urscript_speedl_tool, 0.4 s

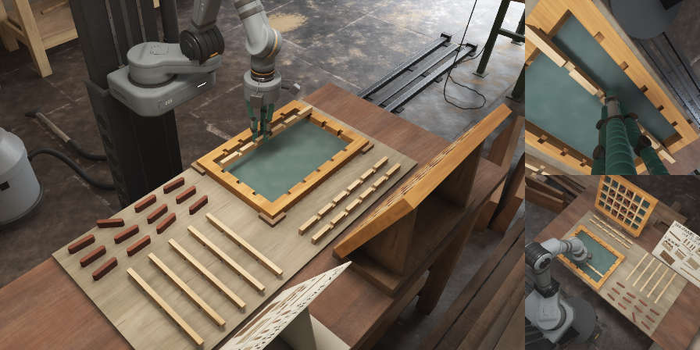R 1 889 1098, -2 100 -2, -72 0 70, 20. Base. Camera 963, 0 69 72, 100 -1 0

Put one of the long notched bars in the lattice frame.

speedl(in_tool([0.001, -0.002, 0.005, 0.00, 0.00, 0.00]), a=5)
rq_move(227)
set_base([0.000, 0.000, 0.000])
